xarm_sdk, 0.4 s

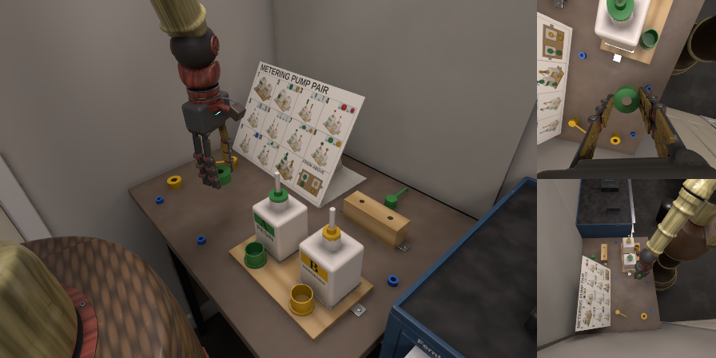R 380 397 170, 0 1 -100, -88 -48 0, 49. Base. Camera 193 -232 610, 36 72 -59, 87 -49 -8
arm.set_servo_cartesian([379.9, 397.1, 169.5, -179.8, 0.3, -61.6])
arm.set_gripper_position(316)
base.move(0.0, 0.0, 0.0)

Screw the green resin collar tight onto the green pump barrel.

arm.set_servo_cartesian([406.2, 325.4, 228.1, -180.3, -0.1, -26.1])
arm.set_gripper_position(286)
base.move(0.1, 0.0, 0.0)
